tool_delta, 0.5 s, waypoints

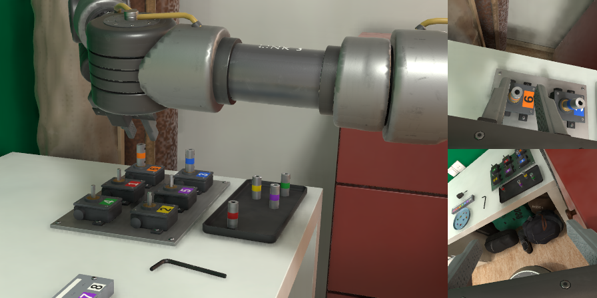R 514 78 964, -81 59 5, 31 34 89, 110. L -138 272 1110, 21 74 65, 95 0 -30, 32. Camera 1098, 1 26 97, 100 -3 0

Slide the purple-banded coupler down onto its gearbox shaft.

R500500500 L514563471482499521500
